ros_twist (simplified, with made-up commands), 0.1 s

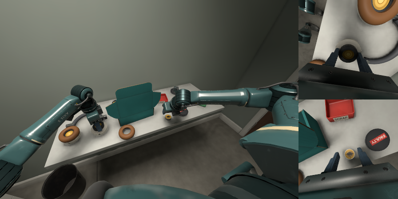R 474 -319 58, 49 -10 -86, -21 -98 0, 56. L 543 80 49, 1 0 -100, 98 21 1, 54. Base. Head -23 38. Camera 109 -34 498, 73 -31 -61, -39 -92 0

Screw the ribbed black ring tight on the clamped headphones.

right_twist: {linear: {x: 0.000, y: 0.000, z: 0.000}, angular: {x: 0.00, y: 0.00, z: 0.00}}
right_gripper: {position: 0.056}
left_twist: {linear: {x: 0.000, y: 0.000, z: 0.000}, angular: {x: 0.04, y: -0.02, z: -1.83}}
left_gripper: {position: 0.048}
cmd_vel: {linear: {x: 0.000, y: 0.000}, angular: {z: 0.00}}
head: {pan: 0.00, tilt: 0.00}
